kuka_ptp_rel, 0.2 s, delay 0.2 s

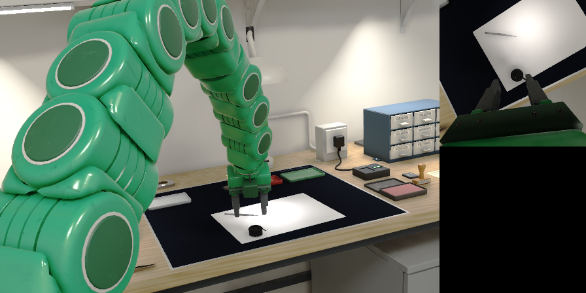R joints -46 15 -5 21 28 10 140, 501 616 856, 12 37 -92, 95 -30 1, 54. Camera 120 -383 1291, 29 92 -25, 94 -32 -8

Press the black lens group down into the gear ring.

PTP_REL {A1 -0.27, A2 -0.49, A3 0.21, A4 0.46, A5 0.12, A6 -0.11, A7 -0.42}
GRIP(59.5)
